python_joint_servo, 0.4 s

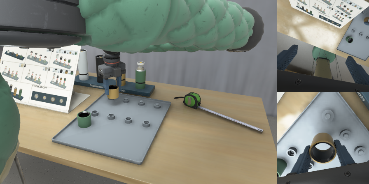R joints 76 40 -96 102 76 -77 15, 754 -141 78, 0 1 -100, 75 -67 0, 51. L joints 108 50 -89 122 -73 97 -107, 618 174 482, 0 0 -100, 0 -100 0, 110. Torso joints 813. Camera -150 -400 511, 89 14 -43, 16 -99 1
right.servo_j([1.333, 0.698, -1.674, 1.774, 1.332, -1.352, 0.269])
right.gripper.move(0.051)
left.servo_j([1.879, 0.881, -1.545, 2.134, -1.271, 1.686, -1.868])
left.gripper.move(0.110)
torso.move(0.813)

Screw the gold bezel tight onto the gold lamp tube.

right.servo_j([1.405, 0.673, -1.679, 1.718, 1.400, -1.373, -0.256])
right.gripper.move(0.040)
